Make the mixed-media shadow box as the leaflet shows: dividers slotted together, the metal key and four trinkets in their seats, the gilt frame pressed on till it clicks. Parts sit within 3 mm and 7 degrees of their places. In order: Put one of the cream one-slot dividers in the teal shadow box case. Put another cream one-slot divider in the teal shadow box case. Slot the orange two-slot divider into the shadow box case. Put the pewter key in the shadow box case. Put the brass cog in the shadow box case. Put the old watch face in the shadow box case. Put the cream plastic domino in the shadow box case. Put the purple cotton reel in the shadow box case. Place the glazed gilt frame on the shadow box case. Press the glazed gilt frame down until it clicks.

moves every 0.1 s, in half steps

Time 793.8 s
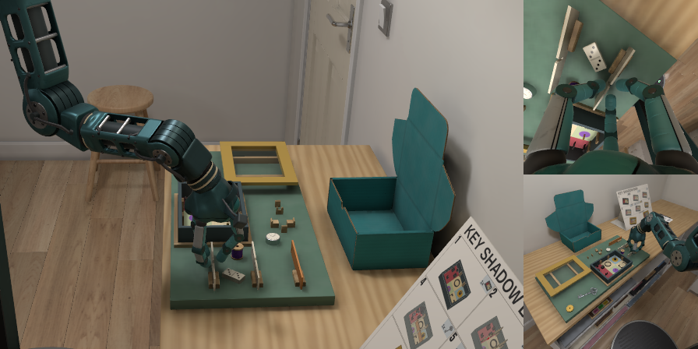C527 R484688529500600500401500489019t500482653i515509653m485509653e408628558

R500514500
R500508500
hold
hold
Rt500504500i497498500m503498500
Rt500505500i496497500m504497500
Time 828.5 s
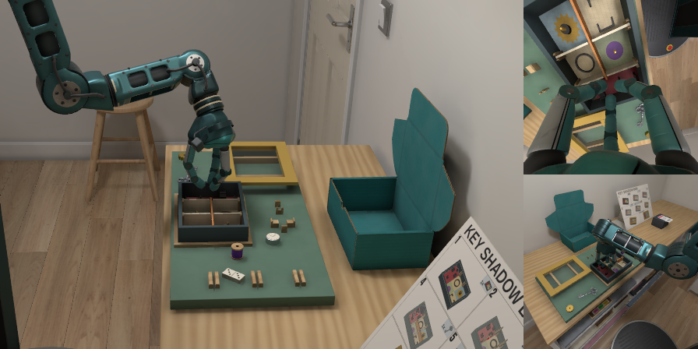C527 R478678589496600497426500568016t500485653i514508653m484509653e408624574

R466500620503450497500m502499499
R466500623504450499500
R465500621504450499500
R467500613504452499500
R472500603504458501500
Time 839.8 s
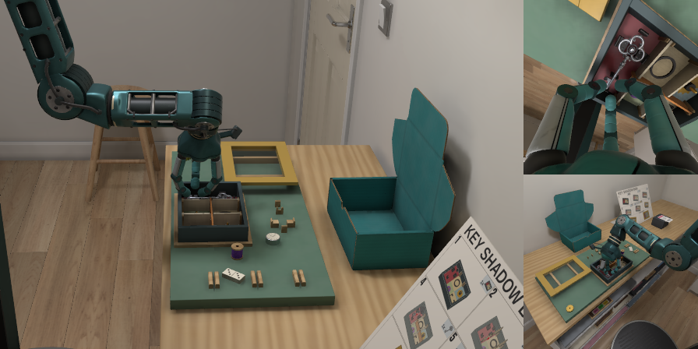C527 R471684589492599510510511401018t500484652i514508652m482510654e412623566

Rm504498499
hold
hold
hold
R500492500
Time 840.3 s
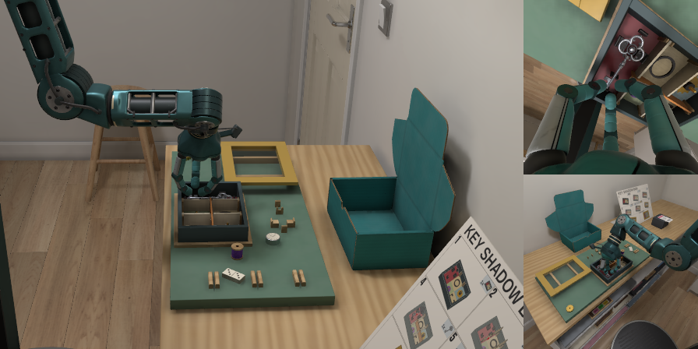C527 R471684589492599510510511401016t500484652i514508652m486508653e412623566

R500482500
R499476504
R498476513500496500500
R494484537499486499500
R489494561497478497500
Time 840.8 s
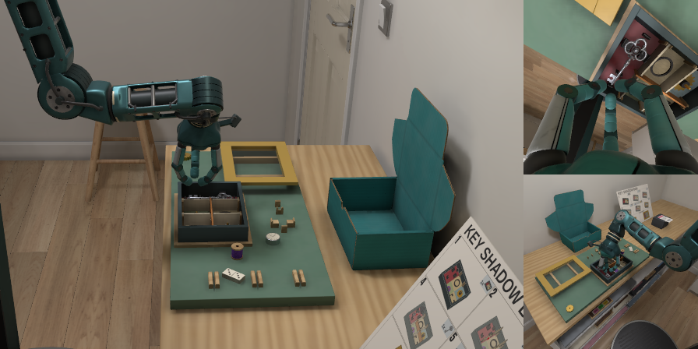C527 R471678592492599509515510402015t500484652i514508652m486508653e412623567

R485500588496468496500
R482500607496460496500
R479500619496456496500
R477500620497456494500
R477500620497456494500
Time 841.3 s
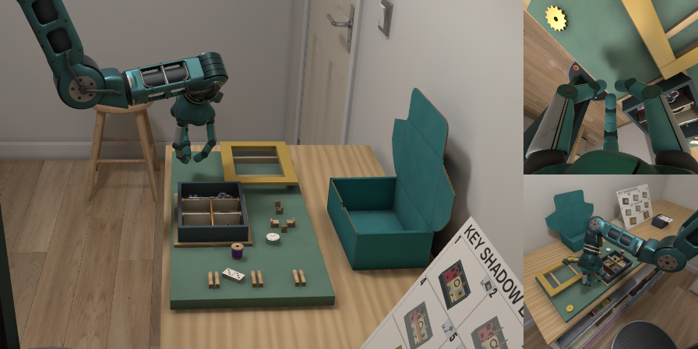C527 R465678621495600502549504413015t500484652i514508652m486508653e417621577

R477500620500456494500
R480500609500460494500
R482498593500466494500
R488498565501476496500
R492500538501486499500
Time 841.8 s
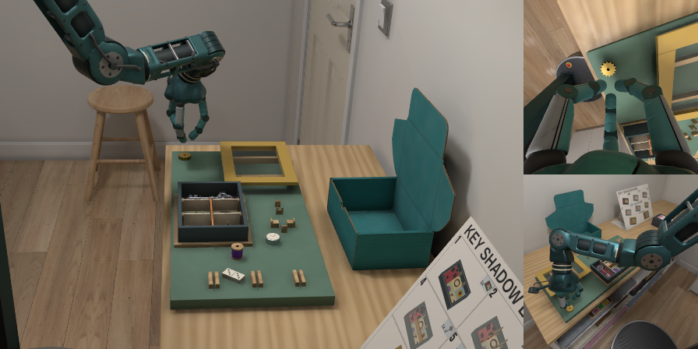C527 R460678647500600499576500435015t500484652i514508652m486508653e423615593

R497500517
R499498504500498500500
hold
hold
hold
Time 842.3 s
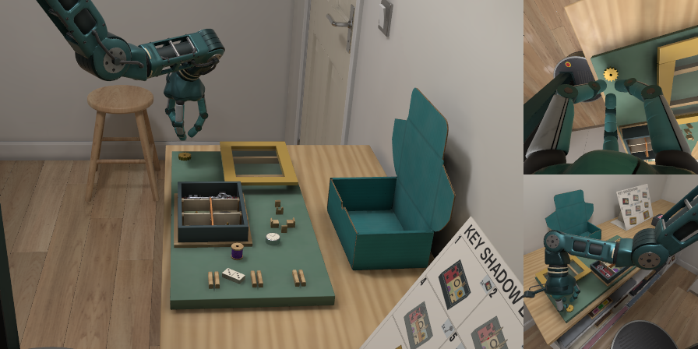C527 R460678649500600499578500437015t500484652i514508652m486508653e424614595

R501520499t500497500i503502500m497502500
R501536499503500500500t500491500i508504500m492504500
R501540499t500489500i510506500m490506500
R500536500
R500530500
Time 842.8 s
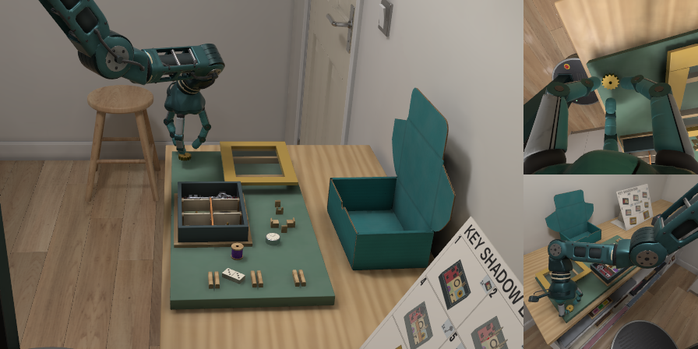C527 R460687649500600500578500437037t500473652i523513652m477513653e425613596

R499524499
R500516500
R500512500
hold
hold
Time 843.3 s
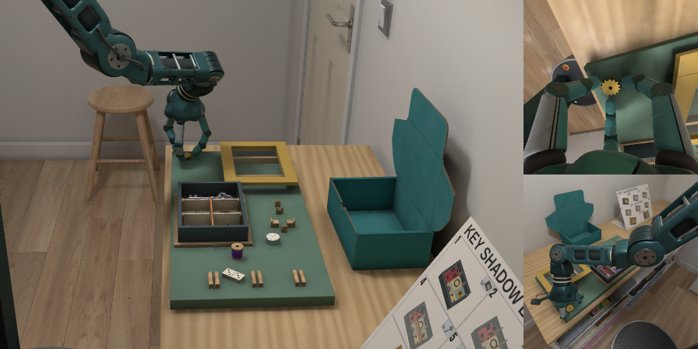C527 R460691649500600500578500437039t500472652i524514652m476514653e426612597

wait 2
Rt500504500i496498500m505497500
hold
Rt500504500i496498500
Rt500504500i496498500m505497499
Rt500504500i496498500m505497499
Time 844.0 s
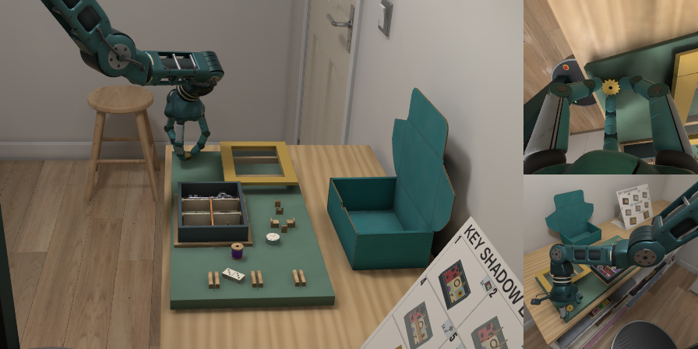C527 R460691649500600500578500437029t500477652i520512652m481511653e426612597

Rt500504500i496498500m505497500
Rt500504500i496498500m504498500
Rt500504500i496498500m504498500
Rt500504500i496498500m504497500
Rt500504500i495497500m505497500
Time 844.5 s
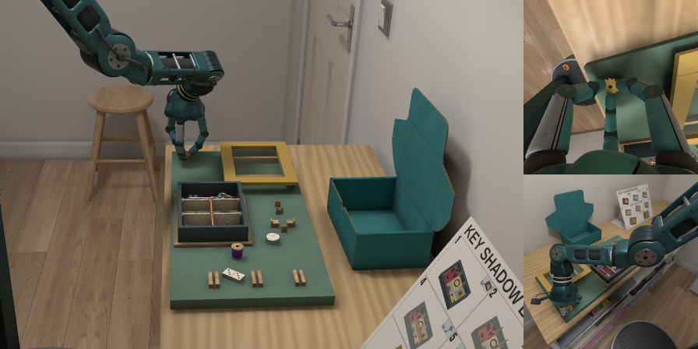C527 R460690649500600500578500437017t500483652i515509653m486508653e426612597

Rt500504501i495497500m505497500
Rt500501500i497499499m503498499
Rt500504497i492496495m508496495
Rt500508495i487493492m513493492
Rt500511494i485491490m516491490
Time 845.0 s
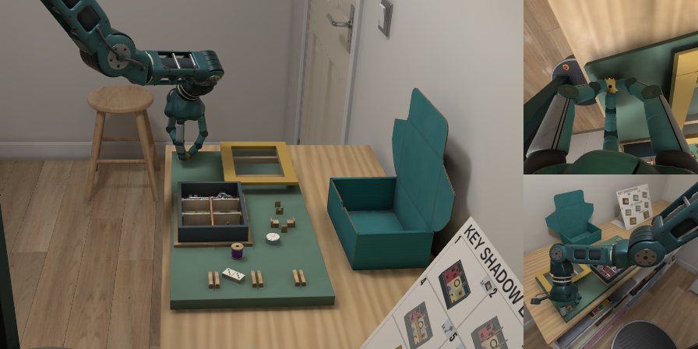C527 R460690649500600500578500437015t500484652i515509653m487508653e426612597

Ri485491491
hold
hold
R500492500
R500478500
R500462500
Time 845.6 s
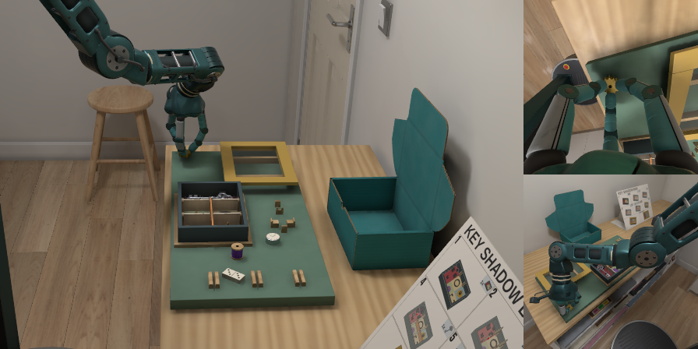C527 R460687649500600500578500437015t500484652i515509653m487508653e426613596

R500452497
R503452486500504500500
R507458473499508501500
R518474452499516501500
R526490427500524500500
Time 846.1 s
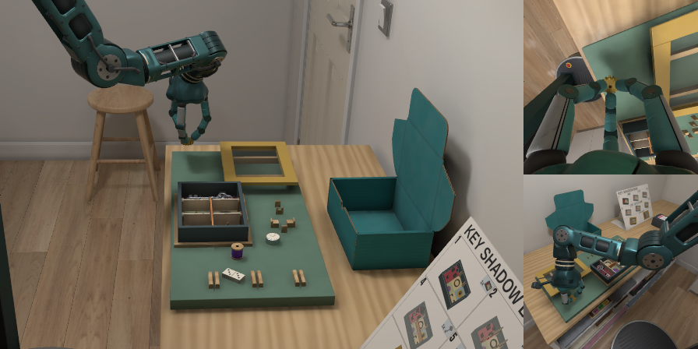C527 R463677641500600500572500430015t500484652i515509653m487508653e423616591

R534498403500534500500
R540500383500540500500
R543500372500544500500
R543500369497544500500
R544500370497544500500
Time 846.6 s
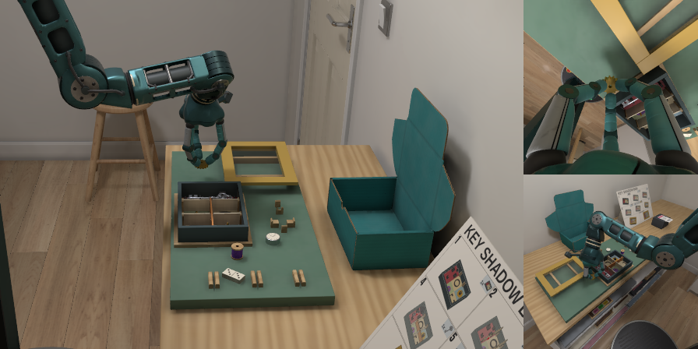C527 R474677608500600501540501408015t500484652i515509653m487508653e418621575

R545502369497544500500
R545502366497546500500
R544500370499544499500
R543500377499542499500
R538500390497538500500
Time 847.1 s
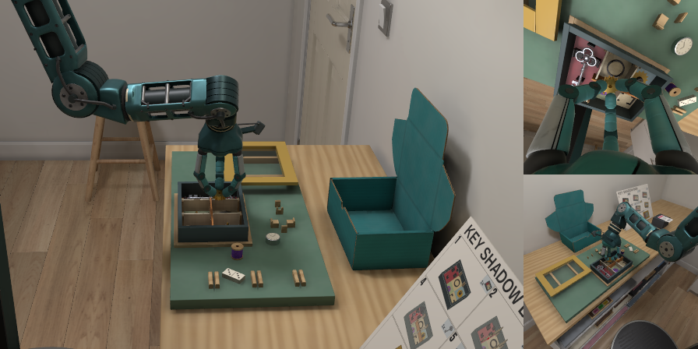C527 R486677574500600501500501400015t500484652i515509653m487508653e420621564

R532500413497530500500
R522502437499522499500
R515512463499512499500
R507522482
R503524494499502501500
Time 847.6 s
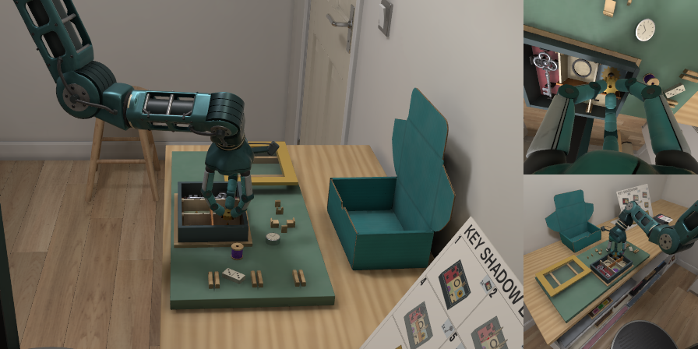C527 R490680562500600500486500401015t500484652i515509653m487508653e424619559

R501522499
R500514500
hold
hold
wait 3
R497500500
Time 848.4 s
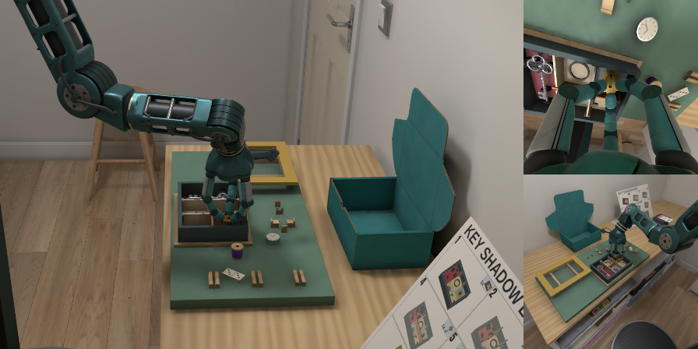C527 R490683562499600500485500401015t500484652i515509653m487508653e424619559

R497502500
R499504499
R500506500
R500508500
R500508500
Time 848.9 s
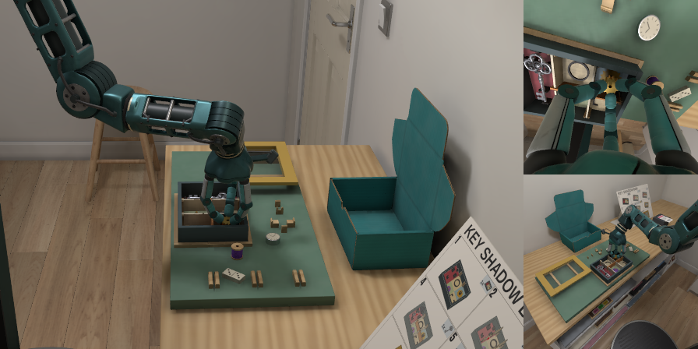C527 R490684561499600500485500401015t500484652i515509653m487508653e424619559

hold
R500502500
hold
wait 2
Rt500508496i487493493m513493493
R500502500t500507497i489494494m511494494
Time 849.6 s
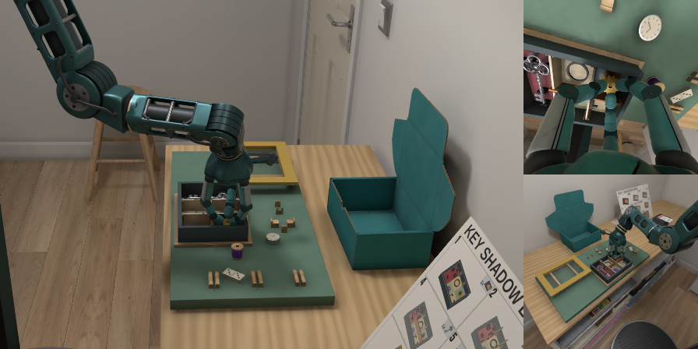C527 R490685561499600500485500401015t500484652i515509653m487508653e424619559

Rt500506497i491495495m510495495
Rt500505498i492495496m508495496
R500500500t500504498
Ri493496496m507496496
Ri493496497
Rt500503499i494496497
Rm506496497
hold
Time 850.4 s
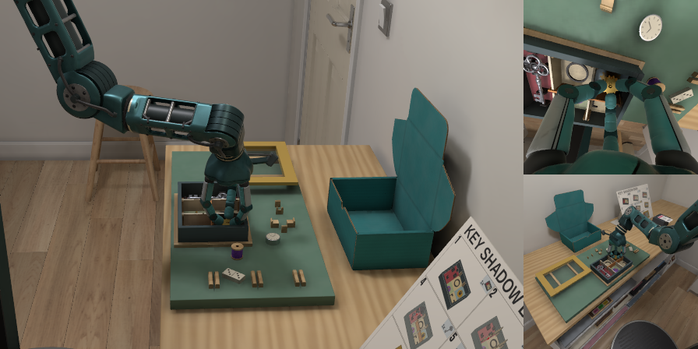C527 R490685561499600500485500401016t500484652i515509653m487508653e424619559

hold
Rt500501499i496498498m504498498
Rt500499500i499500499m500500499
Rt500497500i502501499m497502499
Rt500497500
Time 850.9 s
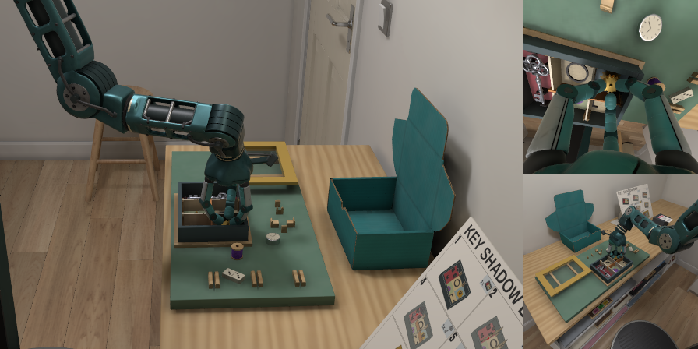C527 R490685561499600500485500401018t500482652i515509652m486508652e424619559

hold
hold
hold
R500492500
R500482500
R503474500
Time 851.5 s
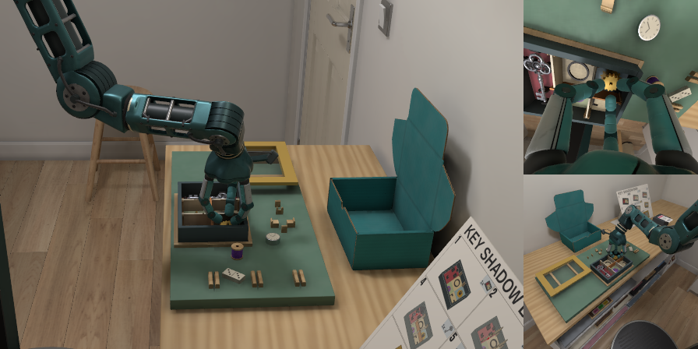C527 R490683561500600500485500401022t500481652i517510652m484509652e424619559

R506470500500504500500
R521476496499518499500
R537486492500532500500
R555494488500548500500
R568498487500558500500
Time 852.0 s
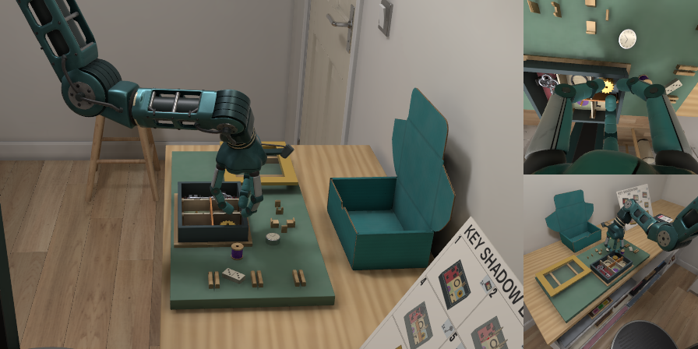C527 R498678560500600500463500407022t500481652i517510652m484510652e427617558

R571500487500562497500
R567500485500560497500
R551500489499546499500
R535498493499530499500
R517500497500516497500
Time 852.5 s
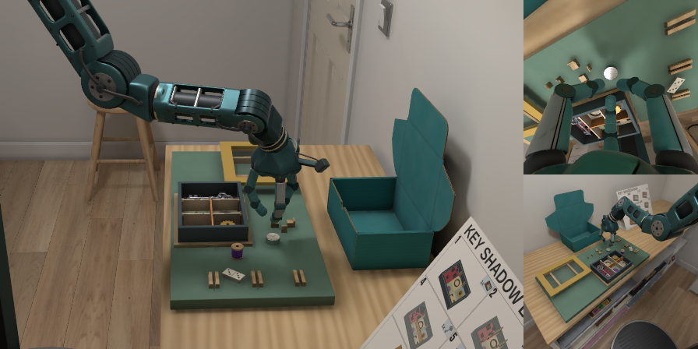C527 R513678557500600500425500434022t500481652i517510652m484510652e436613558

hold
hold
hold
hold
R500516500499496501500t500494500i505503500m495503500
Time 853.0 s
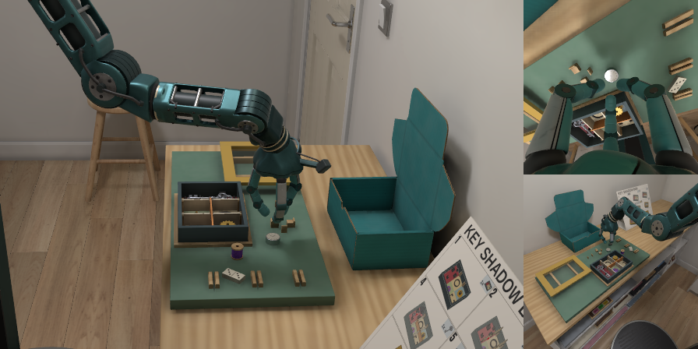C527 R514678557501600500423501436022t500481652i517510652m484510652e436613558

R499534499499492501500t500492500i507504500m493504500
R499536499500492500500
R500532497500494500500t500497500
R499528499
R500522500
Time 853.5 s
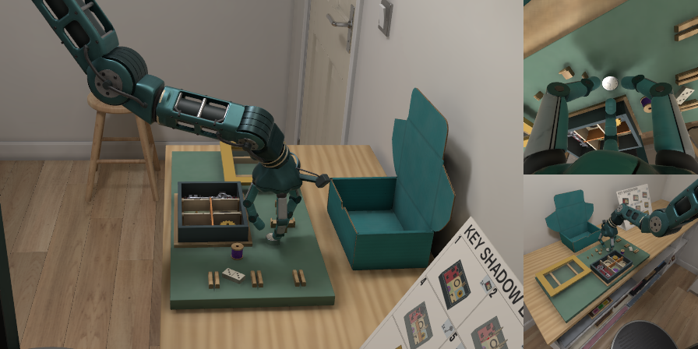C527 R514687557500600499427499432037t500473652i523514652m477513652e439611557

R500516500
R500510500
R500506500
hold
hold
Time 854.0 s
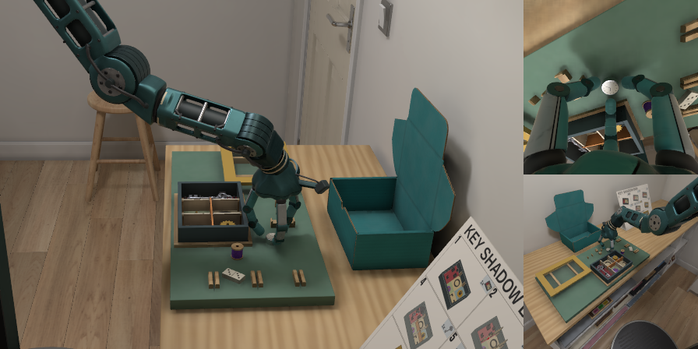C527 R514690557500600499427500432037t500473652i524514652m477513652e440610557

hold
Rt500505500i496498500m504498500
hold
Rt500505500
Rt500505500i496498500m504498500
Rt500505500i496498500m504498500
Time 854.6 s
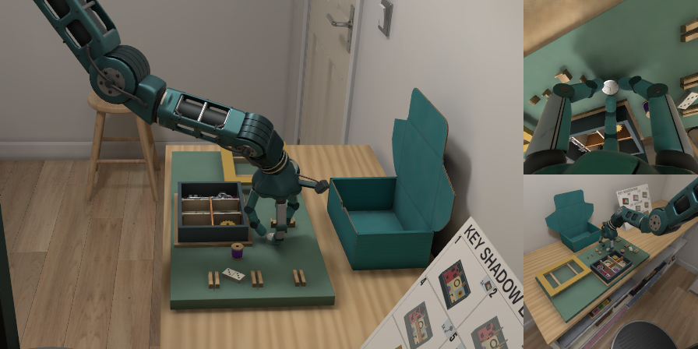C527 R514690557500600499427500432026t500480652i519511652m481511652e440610557

Rt500505500i496498500m504498500
Rt500505500i496498500m504498500
Rt500505500i496498500m504498500
Rt500505500i496498500m504498500
Rt500505500i496498500m504498500
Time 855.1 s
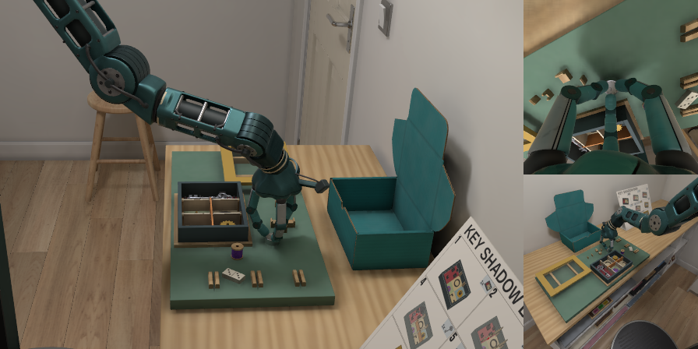C527 R514689557500600499427500432014t500488653i514508653m485508653e440610557

Rt500505500i499500500m501500500
Rt500502498i497498498m503498498
Rt500505497i493496496m508496496
Rt500508495i489493494m512493494
Ri488493493m513493493
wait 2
R500490500t500507496i490494494m511494494
R500478500t500506497i491495495m510494495
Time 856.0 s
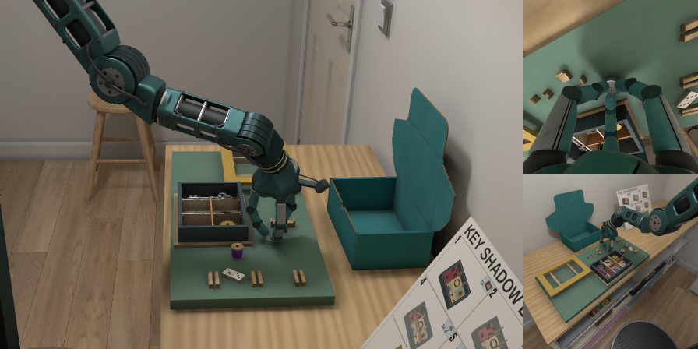C527 R514689557500600499427499432013t500488652i514508653m485508653e439610557

R501462501i492495496m509495495
R499452501t500505498m508495496
R497450503501496499500i493496497
R491458506501490499500
R486472511500482497500
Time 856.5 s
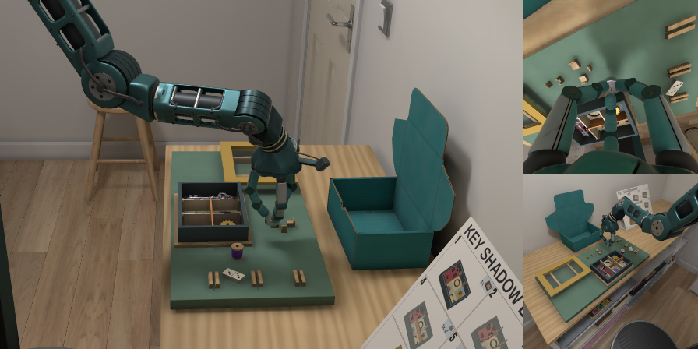C527 R513677557501600500430501429013t500488652i514508653m485508653e435613558

R480488517499474496500m507496497
R473496524499462493500t500504498
R467496526497454489500
R463498528495444486500
R461500529492436483500i494496497
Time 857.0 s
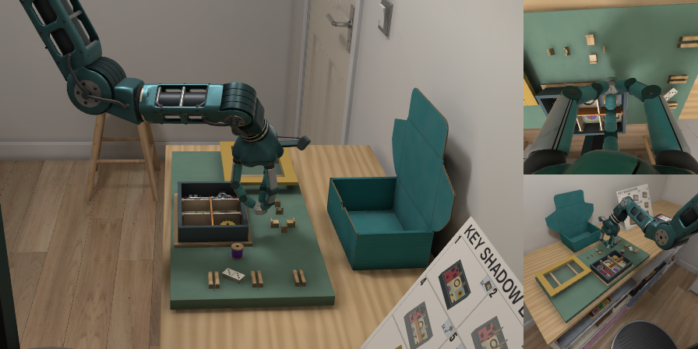C527 R505675563511599499462503408013t500488652i514508653m485508653e428617560

R460500531490426479500
R460500531486418477500
R461500529480410477500
R461500529476406476500
R464500529469406471500
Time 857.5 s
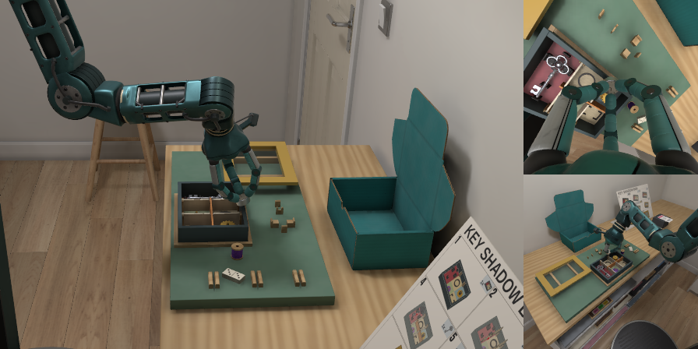C527 R495675571533594501538488409013t500488652i514508653m485508653e417622563

R467500526465408470500
R474500519462410475500
R483500514458410483500
R490500510453412487500
R494500506452414488500
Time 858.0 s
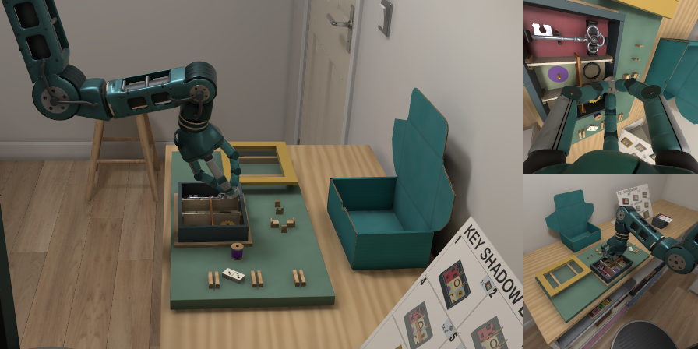C527 R489675576551586505585451478013t500488652i514508653m485508653e409624567

R500500503449414494500
R500500500448414501500
R501500501449414505500
R501500501450414509500
R503498500453412515500
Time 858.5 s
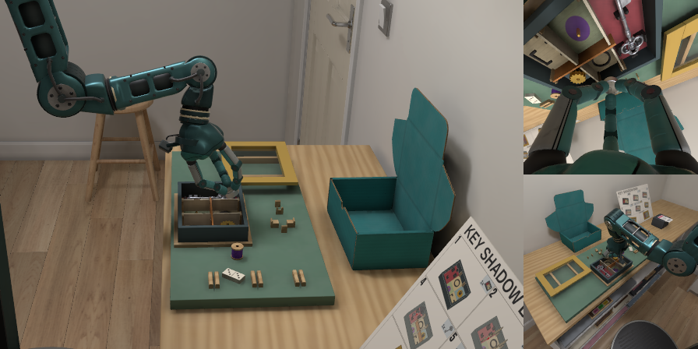C527 R489675577546589505564462567013t500488652i514508653m485508653e410624571

R503498500456410518500
R503500500462410521500
R500502500467414524500
R500502500473420524500
R501500501480426525500
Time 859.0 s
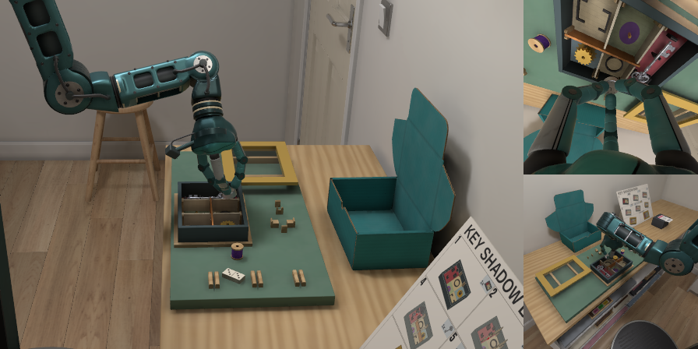C527 R489675577524597503494498600013t500488652i514508653m485508653e411623573

R503500500484436524500
R501502499490446521500
R500502500493456518500
R500502500496464516500
R500506500498474510500
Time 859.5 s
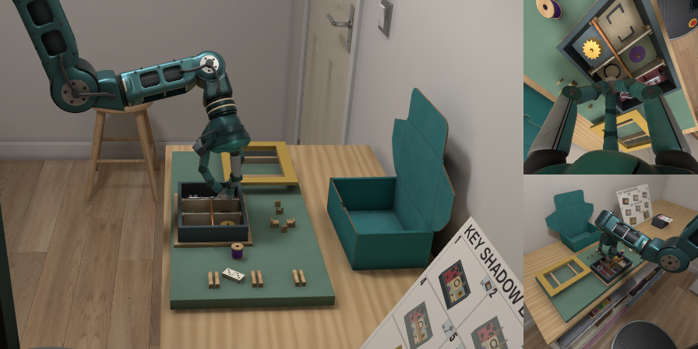C527 R489676577503600500448502585013t500488652i514508653m485508653e414622573

R500514500500482506500
R500526500500490503500
R500536500
R500536500
R500528500
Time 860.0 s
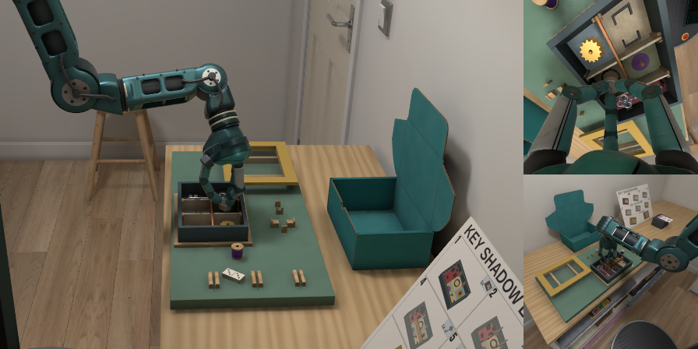C527 R489683577500600500441500580013t500488652i514508653m485508653e415622573

R500514500
hold
hold
hold
hold
R501506499500498506500
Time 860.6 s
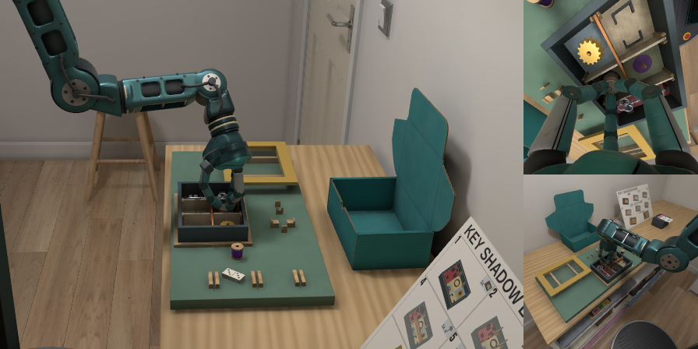C527 R489685576500600500440500580013t500488652i514508653m485508653e415622573

R503510497500496508500i494497497m506496497
R503508497500496506500
R501506499i495497497
R500504500t500503498m506497497
R499502501
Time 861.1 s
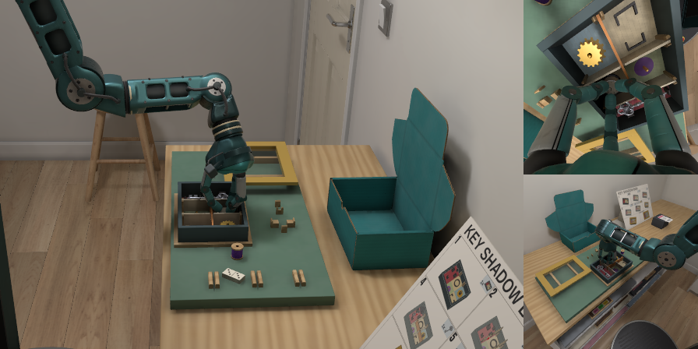C527 R489687576496600500439498579014t500488652i514508652m485508653e417621573

Ri495497498
R500502500
hold
hold
Rt500503499m505497497
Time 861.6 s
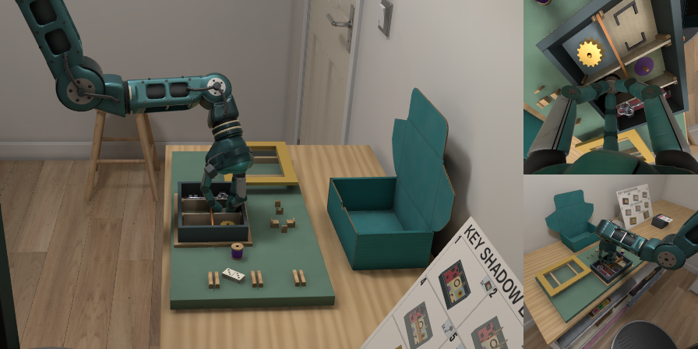C527 R489687576496600500439498579014t500488652i514508653m485508653e417621573

Rt500501499i497498498m504498498
Rt500497500i499500499m501499499
Rt500495500i501501499m499500499
Rt500495501i502501500
hold
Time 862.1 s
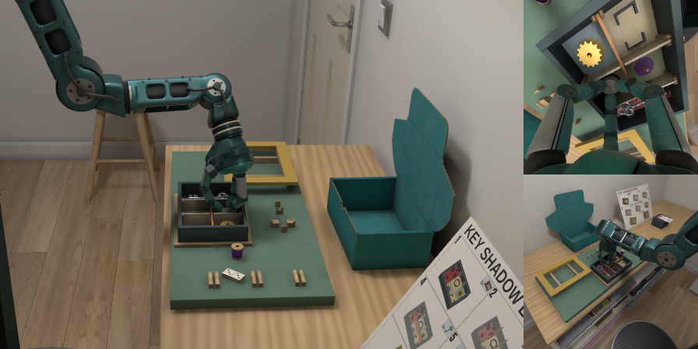C527 R489687576496600500439498579017t500483652i514508652m486508652e417621573

hold
Ri502501501m498501501
hold
hold
Rt500503500i501500501m500500501
Rt500506500i497498501m503498501
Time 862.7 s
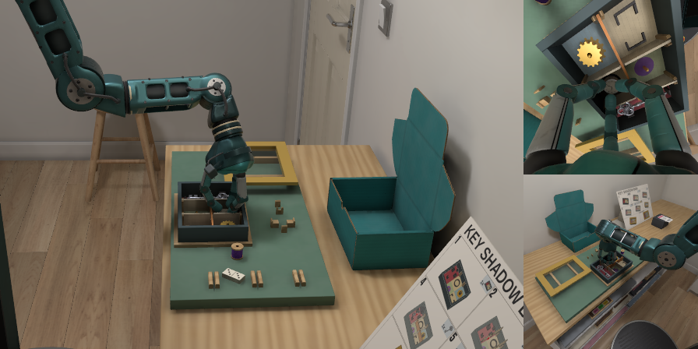C527 R489687576496600500439498579017t500483653i514508652m485509652e417621573

Rm504498500
Rt500506500i496497500m505497500
Rt500506500i495497500m505497500
Rt500506500i495497500m505497500
Rt500505500i495497500m505497500
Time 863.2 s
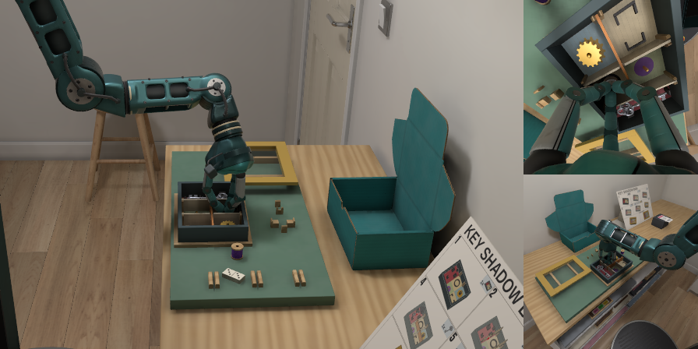C527 R489687576496600500439498579002t500492653i509505653m491505653e417621573

Rt500502499i496498499
Rt500506497i494496496m506496496
Rt500508496i492495495m508495495
hold
Rt500507497
R500494500t500503498i496498497m504498497
R500488500t500493499i505503499m495503499
R500482500t500485500i512507500m488507500
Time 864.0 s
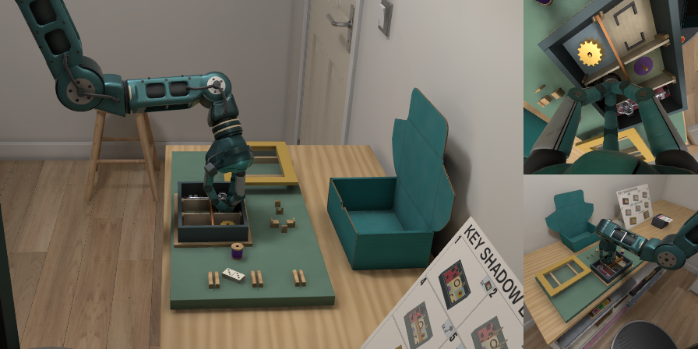C527 R489686576496600500439498579001t500492653i508505652m492504652e417621573

R499478499t500485500i512507500m488507500
R500476500
R500478500
R500484500
R500490500t500499500
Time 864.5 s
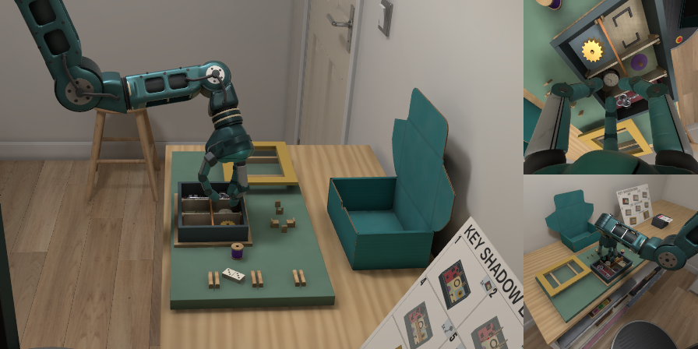C527 R489680576497600500439498579028t500477653i520511652m480511652e416622573

hold
hold
hold
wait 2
R500494497500502500500
R502488490500506500500
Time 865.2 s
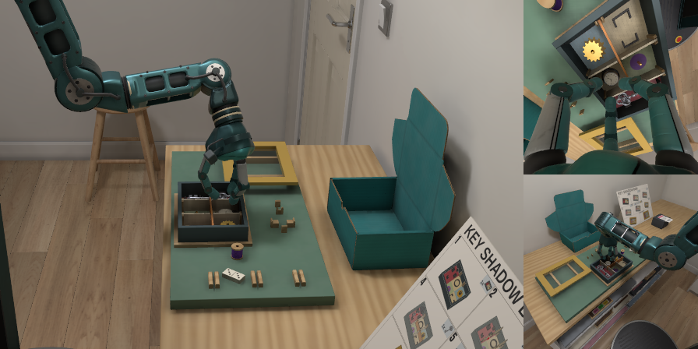C527 R489679576496600500440498580029t500477653i520511652m480511652e417622573

R505490468500522500500
R508496439500540500500
R510500410499560499500
R513502387499576499500
R516500379499582499500
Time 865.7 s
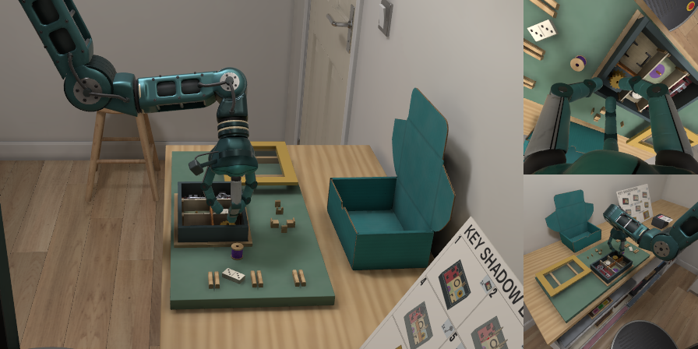C527 R492678554498600501487498599029t500477653i520511652m480511652e424619569

R516498379497584497500
R514500383497580497500
R513500393497572500500
R508498422497552500500
R505498451497534500500
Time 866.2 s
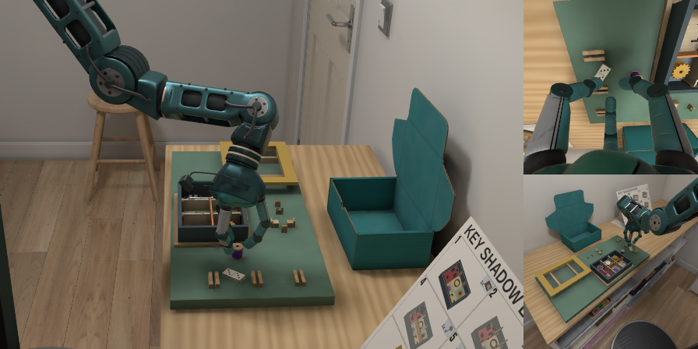C527 R495678527500600501548500588029t500477653i520511652m480511652e440610557

R502500479497516500500
R501498496
hold
hold
hold
